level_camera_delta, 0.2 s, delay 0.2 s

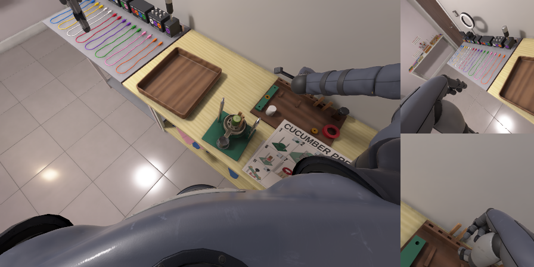R 455 620 536, 20 95 25, 60 -33 73, 7, tips 15 31 124, 16 63 125, 6 43 74, -10 40 66, -21 39 60. L -272 228 404, 0 100 1, 46 1 -89, 96, tips 15 12 123, 21 -106 124, 4 -106 125, -13 -107 122, -28 -104 102. Base. Head -12 66. Camera 753, 0 91 41, 100 0 0

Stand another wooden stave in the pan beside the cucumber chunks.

R574517543504501497500t500500500i499500500m500500500r500500500l501500500 L500500500 B500500500
